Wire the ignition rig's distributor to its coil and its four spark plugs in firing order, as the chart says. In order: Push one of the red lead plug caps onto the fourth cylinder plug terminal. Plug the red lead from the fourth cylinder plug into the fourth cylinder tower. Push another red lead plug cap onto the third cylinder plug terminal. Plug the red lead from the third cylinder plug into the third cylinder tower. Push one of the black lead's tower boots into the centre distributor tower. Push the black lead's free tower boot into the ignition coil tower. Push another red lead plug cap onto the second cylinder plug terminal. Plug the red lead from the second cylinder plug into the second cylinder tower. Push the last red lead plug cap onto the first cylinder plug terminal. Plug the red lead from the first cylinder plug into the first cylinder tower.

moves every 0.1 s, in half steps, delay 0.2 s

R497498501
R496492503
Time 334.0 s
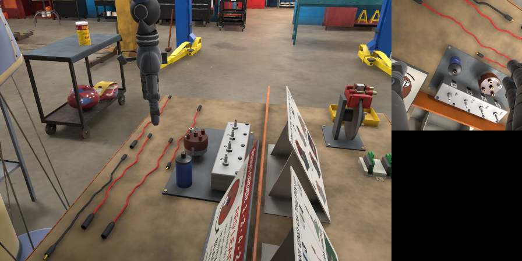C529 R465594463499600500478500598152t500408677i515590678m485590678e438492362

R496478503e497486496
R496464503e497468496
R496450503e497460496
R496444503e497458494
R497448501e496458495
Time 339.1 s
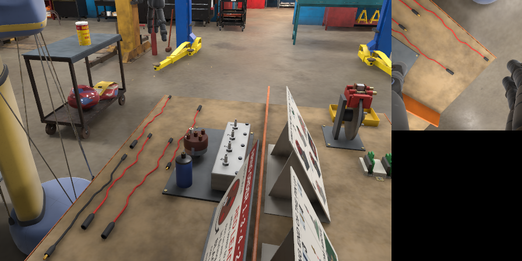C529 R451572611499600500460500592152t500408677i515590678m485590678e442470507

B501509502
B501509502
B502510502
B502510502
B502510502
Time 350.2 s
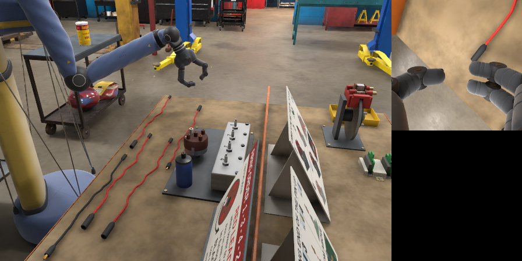C529 R495636628541591506412541475032t500472658i515526660m485526660e361616594

R501516498529528534500
R501520498529526534500e545478531
R500524500527524530500
R499528502523522526500e528484545
R498532499515516519500e515490549
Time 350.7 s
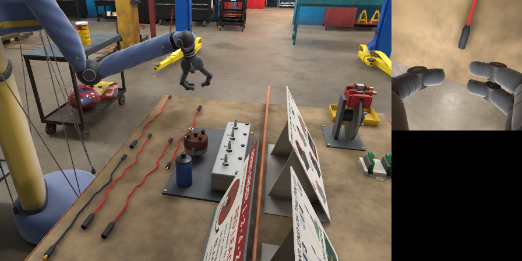C529 R496643628516595526401514509032t500472658i515526660m485526660e372611602

R497532501509508512500
R496526500
R496518498
R498506499
hold
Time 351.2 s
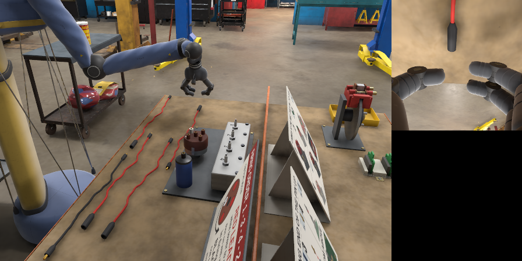C529 R496652628506593536402499519032t500472658i515526660m485526660e373610611

R497496501
hold
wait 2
R497494501
R497492501
hold
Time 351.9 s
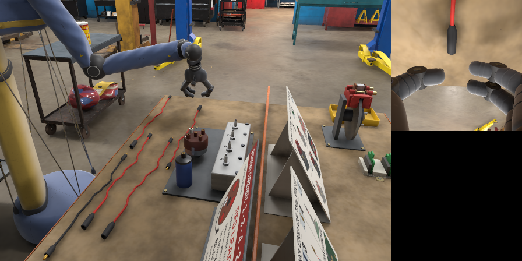C529 R496653628507593535402500519032t500472658i515526660m485526660e372610611

hold
hold
R497504496
R499514493
R502528488500502500500
R503538481
